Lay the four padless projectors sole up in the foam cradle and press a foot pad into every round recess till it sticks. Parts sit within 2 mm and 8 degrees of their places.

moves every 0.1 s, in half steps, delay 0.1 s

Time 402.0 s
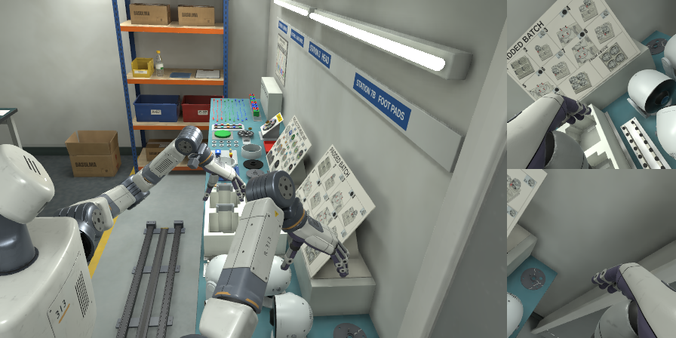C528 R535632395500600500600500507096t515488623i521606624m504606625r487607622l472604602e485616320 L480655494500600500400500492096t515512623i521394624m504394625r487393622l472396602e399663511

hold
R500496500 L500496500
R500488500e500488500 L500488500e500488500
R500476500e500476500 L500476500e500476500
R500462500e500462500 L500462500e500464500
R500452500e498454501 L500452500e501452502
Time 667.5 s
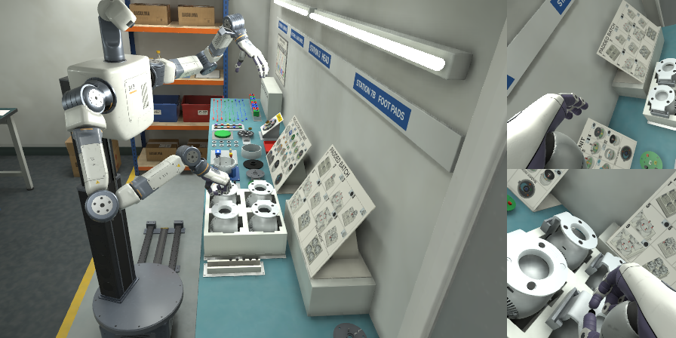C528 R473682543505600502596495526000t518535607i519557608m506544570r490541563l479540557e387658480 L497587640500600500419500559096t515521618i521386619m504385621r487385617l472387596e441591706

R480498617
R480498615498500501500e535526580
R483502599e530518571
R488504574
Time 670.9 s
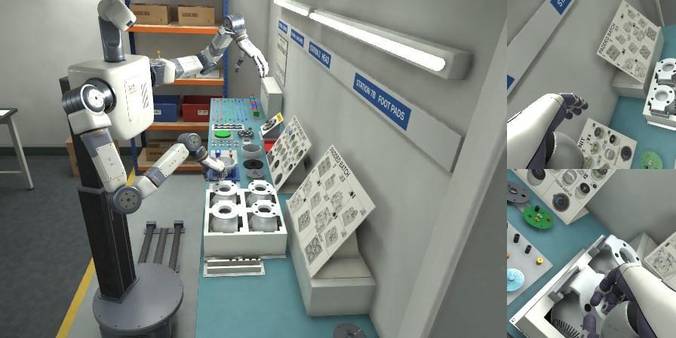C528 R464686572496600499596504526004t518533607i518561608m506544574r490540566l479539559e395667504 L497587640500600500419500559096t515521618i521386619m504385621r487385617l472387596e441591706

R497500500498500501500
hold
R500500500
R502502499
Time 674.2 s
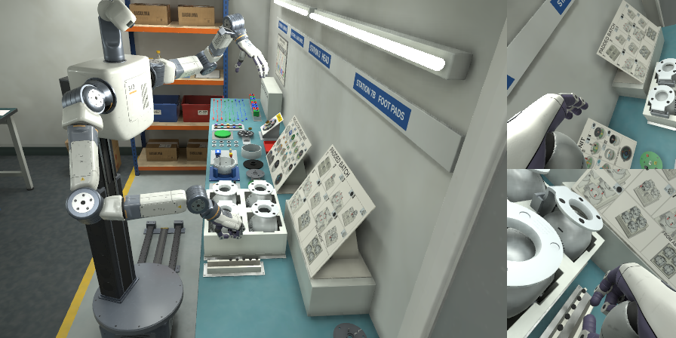C528 R486701496505600502596495526004t518533607i518561608m506544574r490540566l479539559e381650469 L497587640500600500419500559096t515521618i521386619m504385621r487385617l472387596e441591706

R500578503
R498544501
R498520501
R500502500
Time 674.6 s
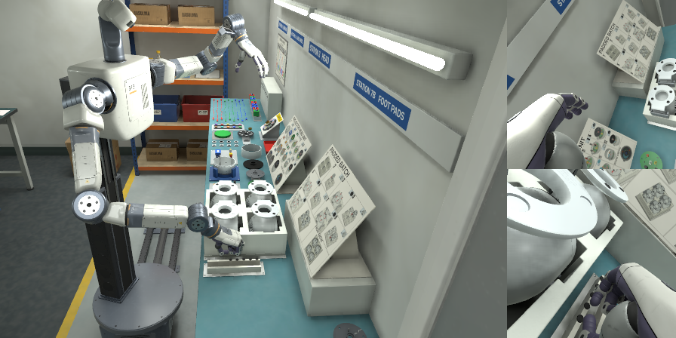C528 R486717496505600502596495526004t518533607i518561608m506544574r490540566l479539559e382654473 L497587640500600500419500559096t515521618i521386619m504385621r487385617l472387596e441591706

hold
hold
R500516500
R500534500500500497500
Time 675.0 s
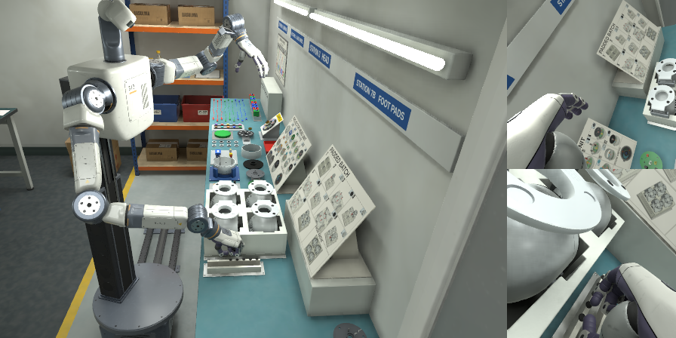C528 R486718496505600502596494526004t518533607i518561608m506544574r490540566l479539559e382654473 L497587640500600500419500559096t515521618i521386619m504385621r487385617l472387596e441591706

R500540500
R500530500
R500516500
hold
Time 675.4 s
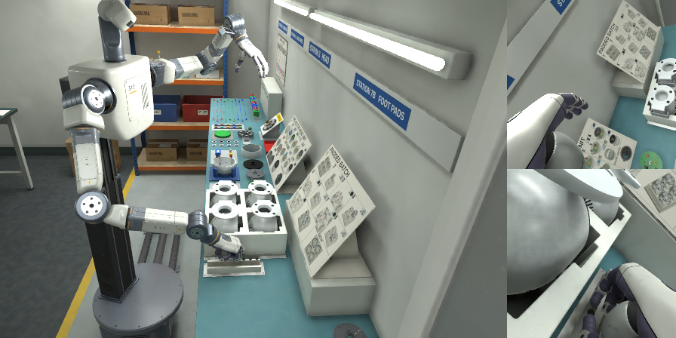C528 R486723496507600502596493526004t518533607i518561608m506544574r490540566l479539559e382656475 L497587640500600500419500559096t515521618i521386619m504385621r487385617l472387596e441591706

hold
Rt500499501
hold
Rt500504501i501495500
hold
Ri501494500
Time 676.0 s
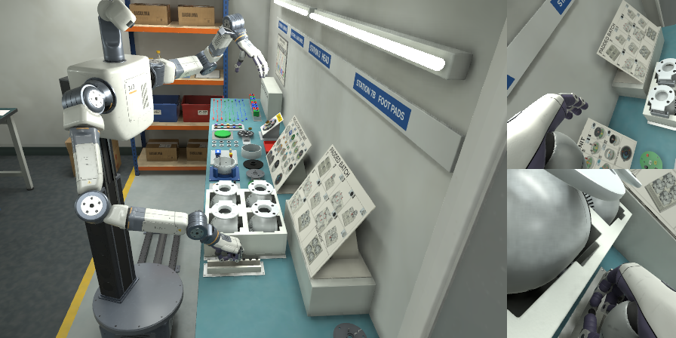C528 R486724496507600502596493526001t517535606i518559608m506544574r490540566l479539559e382656476 L497587640500600500419500559096t515521618i521386619m504385621r487385617l472387596e441591706

Rt500497500i500499499
Rt500499499i500498498m500500499r500500499l500500499
Rm500500498r500500498
Rm500500497l500500498
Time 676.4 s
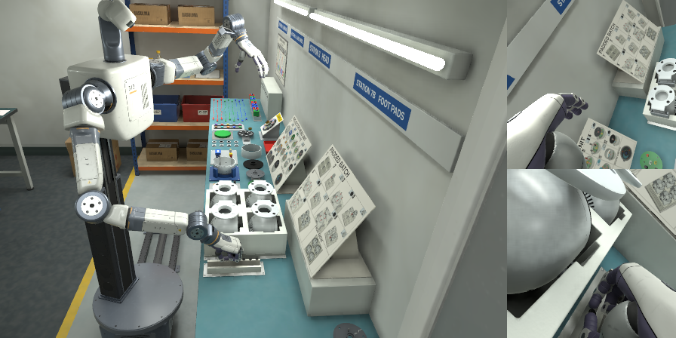C528 R486724496507600502596493526000t517535605i519557608m506544573r490540565l479539559e382656476 L497587640500600500419500559096t515521618i521386619m504385621r487385617l472387596e441591706

Rt500500501r500500498
hold
hold
hold
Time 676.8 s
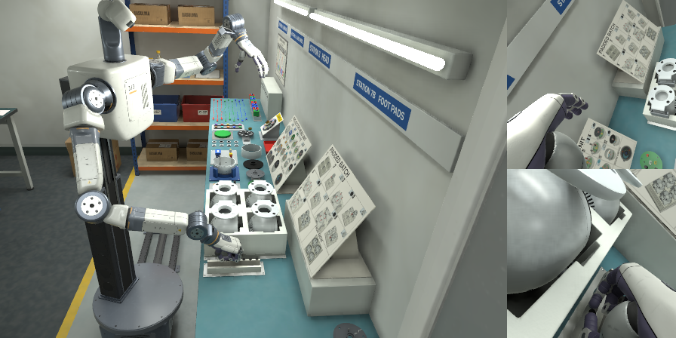C528 R486724496507600502596493526000t517535605i518557608m507544571r490540563l479540557e382656476 L497587640500600500419500559096t515521618i521386619m504385621r487385617l472387596e441591706

hold
R500502500
hold
R500500500
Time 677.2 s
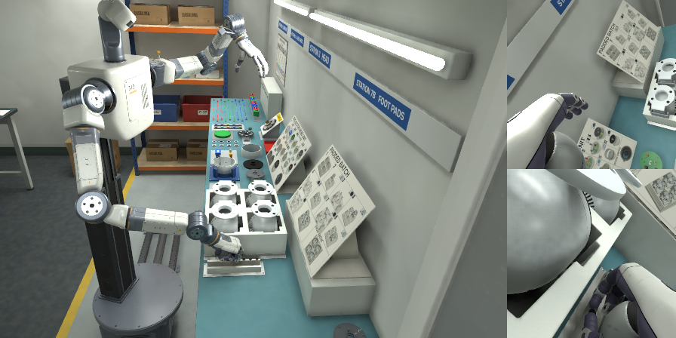C528 R486724496507600502596493526000t517535605i518557608m507544571r490540563l479539557e382656476 L497587640500600500419500559096t515521618i521386619m504385621r487385617l472387596e441591706

hold
R500498500
hold
R500496500t500501500i500498500m500500499l500500499
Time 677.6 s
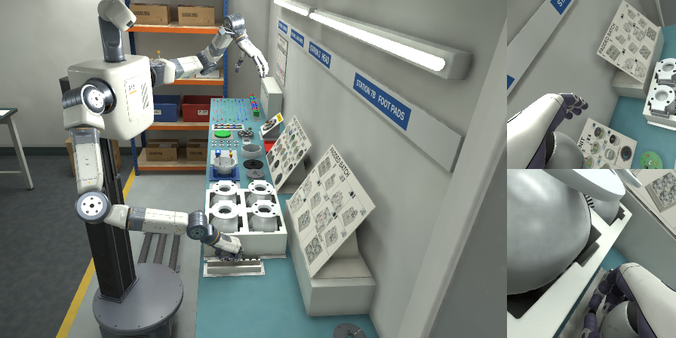C528 R486724497507600502596493526001t517535606i519557608m507544571r490540563l479539557e382656476 L497587640500600500419500559096t515521618i521386619m504385621r487385617l472387596e441591706

hold
R500494500
R500492500t500502499
R500478497
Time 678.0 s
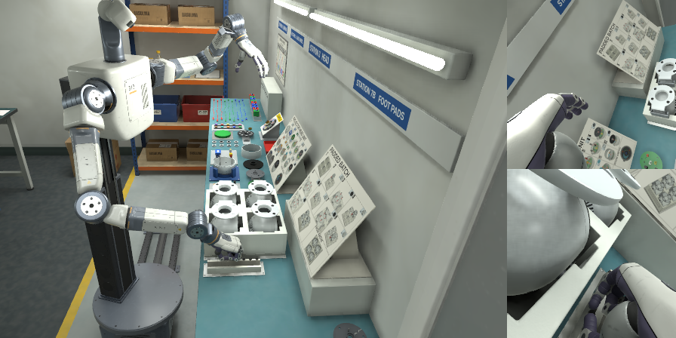C528 R486723497507600502596493526000t517534606i518556608m507544570r490540563l478540556e382656475 L497587640500600500419500559096t515521618i521386619m504385621r487385617l472387596e441591706

R500458497
R502428499
R501404502
R501386502
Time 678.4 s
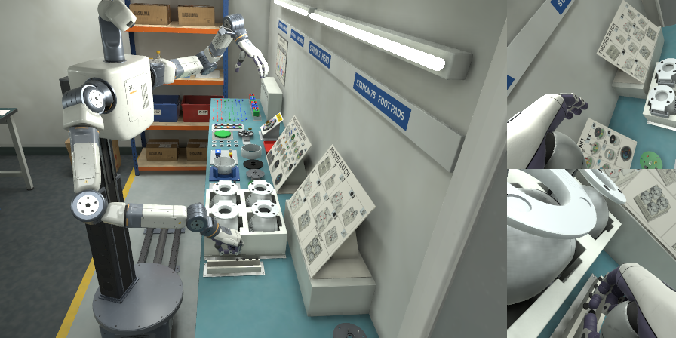C528 R486713496507600502596493526000t517535606i518556608m507544570r490540563l478540556e381654473 L497587640500600500419500559096t515521618i521386619m504385621r487385617l472387596e441591706

R500378503
R498384517
R499394543
R498422577500500503500
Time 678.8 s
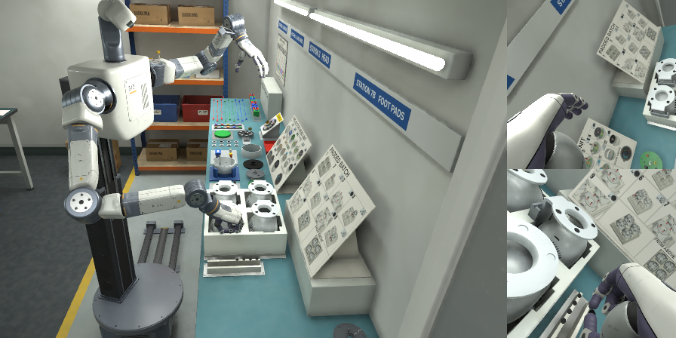C528 R486691498507600501596493526000t517535606i518556608m507544570r490540563l478540556e381649467 L497587640500600500419500559096t515521618i521386619m504385621r487385617l472387596e441591706

R497454603
R497482619500500503500
R498494623
R496498625500500503500
